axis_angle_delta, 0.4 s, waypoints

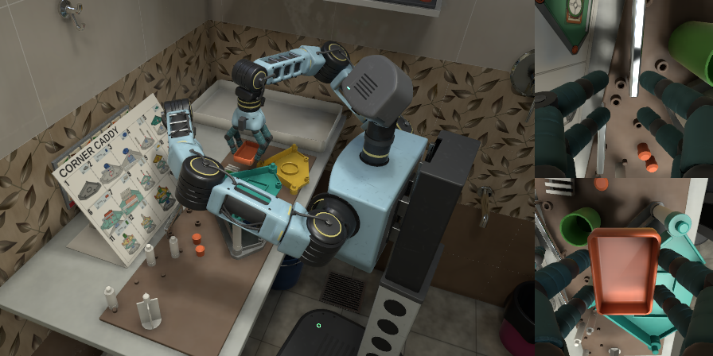R 393 12 218, 0 0 -100, -99 -16 0, 51, tips 19 -33 131, 19 34 131, -19 34 131, -19 -33 131. L 542 83 99, -9 -5 -99, -90 -42 11, 25, tips 19 20 131, 19 -20 131, -19 -20 131, -19 20 131. Base. Camera -134 835 904, 38 -68 -63, -85 -52 4

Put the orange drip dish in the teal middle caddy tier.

right position: -5.4 6.9 -2.6; rotation: 0.14 0.27 -0.95 1.9; gripper: 3.6; thumb: 0.0 0.6 -0.1; index: 0.0 -0.9 -0.1; middle: 0.0 -0.9 -0.1; ring: 0.0 0.9 -0.1
left position: 0.0 0.0 0.0; gripper: 2.5; thumb: 0.0 0.0 0.0; index: 0.0 0.0 0.0; middle: 0.0 0.0 0.0; ring: 0.0 0.0 0.0
base: 0.0 0.0 0.0
